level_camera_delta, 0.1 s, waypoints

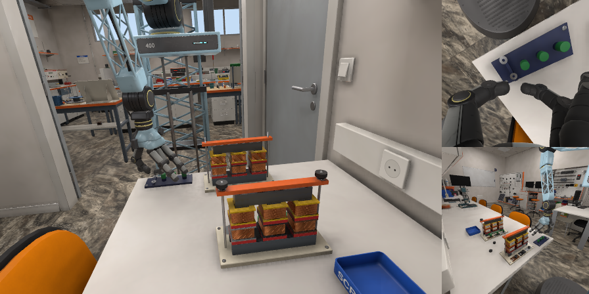R -279 374 788, 1 100 0, 92 0 -40, 19, tips 0 -23 158, 30 125 157, 0 20 160, -30 125 157. Camera 430, -2 34 94, 100 6 0

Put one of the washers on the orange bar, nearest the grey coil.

R499501500500501500501t500500500i500500500m500500500r500500500
